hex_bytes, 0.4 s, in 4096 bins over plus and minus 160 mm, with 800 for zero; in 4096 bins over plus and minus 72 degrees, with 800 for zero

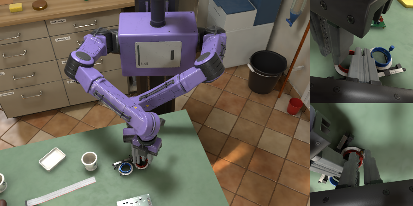R -29 1079 663, 0 100 -1, 92 -1 -40, 14. L -72 1091 660, 4 41 -91, -100 -1 -5, 3. Base. Camera 1129, 0 75 66, 100 0 0

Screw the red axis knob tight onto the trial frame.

8007FF80C8047FE946FFA800800800800800800FF5800800800
